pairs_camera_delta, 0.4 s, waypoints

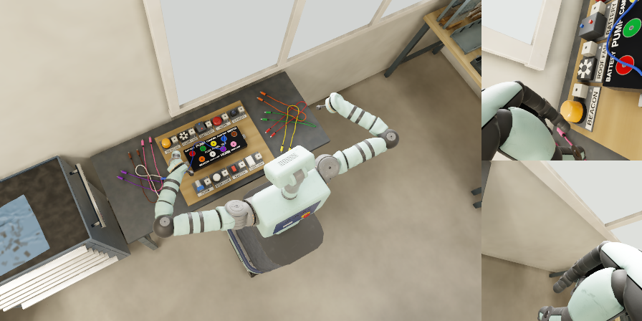R 480 -290 1877, 18 38 91, 20 -92 34, 11, tips 13 23 104, 13 55 105, 5 37 63. L -335 1 1808, -36 30 88, 0 95 -33, 11, tips 13 -23 104, 13 -56 105, 6 -37 62. Base. Camera 2694, 7 -33 -94

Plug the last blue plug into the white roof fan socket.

R: position x=+0 y=+0 z=+0 rotation rx=-0.1 ry=+0.0 rz=+0.0 grip=-1 thumb thumb_x=+0 thumb_y=+0 thumb_z=+0 index index_x=+0 index_y=+0 index_z=+0 middle middle_x=+0 middle_y=+0 middle_z=+0 | L: position x=-54 y=+57 z=+44 rotation rx=-0.8 ry=-19.1 rz=+5.2 grip=-1 thumb thumb_x=+0 thumb_y=+0 thumb_z=+1 index index_x=+0 index_y=+0 index_z=+0 middle middle_x=+0 middle_y=+0 middle_z=-1 | base forward=+0 left=+0 turn_left=+0.0
